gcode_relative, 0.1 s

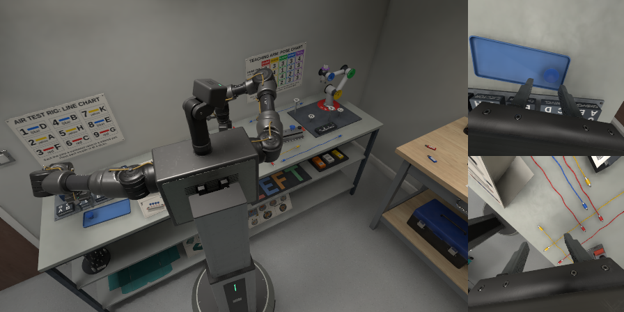R 514 -182 258, 0 0 -100, 94 -33 0, 70. L 423 649 103, -1 0 -100, -2 100 0, 50. Base. Camera -657 61 1248, 70 -17 -69, -30 -95 -7

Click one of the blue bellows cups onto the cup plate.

T2 G91 G1 X-0.7 Y3.1 Z-5.4 A0.0 B-0.1 C1.2 S49.6
